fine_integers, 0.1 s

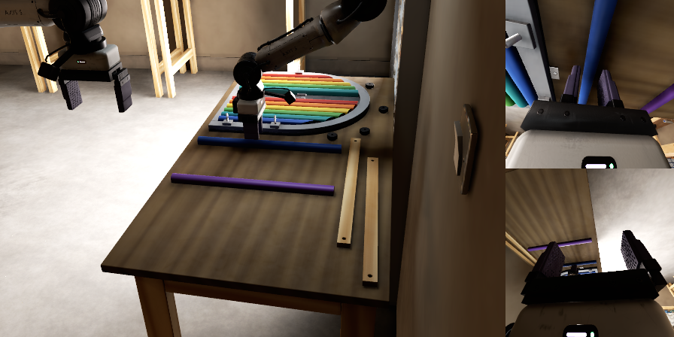R 443 74 298, 0 0 -100, 0 -100 0, 94. L 35 259 45, 0 0 -100, 100 0 0, 30. Base. Camera 1254 589 669, -83 -23 -50, -24 97 -6
44280,7368,29786,31414,-1,5,9400,3476,25867,4548,-22190,-22199,-26,3025,0,0,0

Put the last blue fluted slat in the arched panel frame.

44256,7366,29776,31415,0,0,9400,3511,26003,2948,-22194,-22192,-32,3025,11,1,0
